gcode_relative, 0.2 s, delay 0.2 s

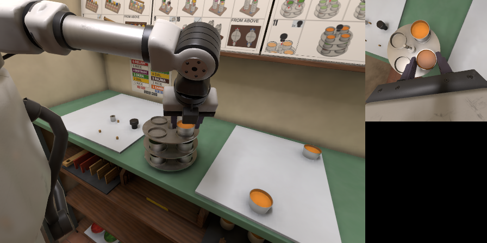R 635 61 142, 45 27 -85, 52 -85 0, 49. Camera 274 -114 364, 78 40 -48, 48 -88 5

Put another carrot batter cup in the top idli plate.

G91 G1 X2.3 Y-0.4 Z-0.3 A0.0 B0.0 C0.0 S39.9
